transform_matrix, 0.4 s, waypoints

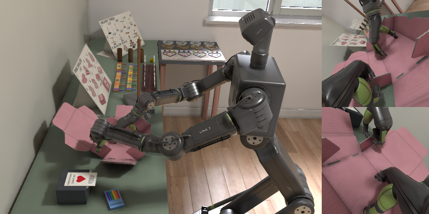R 566 -45 797, 1 1 -100, 92 39 1, 84, tips 15 -2 125, 21 97 127, 4 95 125, -12 99 122, -28 99 105. L 650 103 842, 27 -7 -96, -11 99 -10, 4, tips 18 -33 107, 18 -61 108, 6 -43 74, -10 -40 66, -21 -39 60. Base. Camera 263 1307 1755, 9 -87 -49, -99 -12 4
right matrix: -0.386 0.922 0.006 0.566 0.922 0.386 0.010 -0.045 0.007 0.010 -1.000 0.797; gripper: 0.084; thumb: 0.015 -0.002 0.125; index: 0.021 0.097 0.127; middle: 0.004 0.095 0.125; ring: -0.012 0.099 0.122; little: -0.028 0.099 0.105
left matrix: -0.957 -0.112 0.266 0.650 -0.135 0.988 -0.070 0.103 -0.255 -0.103 -0.961 0.842; gripper: 0.004; thumb: 0.018 -0.033 0.107; index: 0.018 -0.061 0.108; middle: 0.006 -0.043 0.074; ring: -0.010 -0.040 0.066; little: -0.021 -0.039 0.060
base: 0.000 0.000 0.000

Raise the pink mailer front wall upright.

right matrix: -0.383 0.924 -0.002 0.563 0.924 0.383 0.004 -0.047 0.005 0.000 -1.000 0.783; gripper: 0.085; thumb: 0.015 -0.002 0.124; index: 0.021 0.099 0.126; middle: 0.004 0.097 0.126
left matrix: -0.958 -0.112 0.266 0.651 -0.135 0.988 -0.070 0.102 -0.255 -0.103 -0.962 0.841; gripper: 0.000; thumb: 0.018 -0.037 0.107; index: 0.019 -0.054 0.108; middle: 0.006 -0.043 0.075; little: -0.021 -0.039 0.059
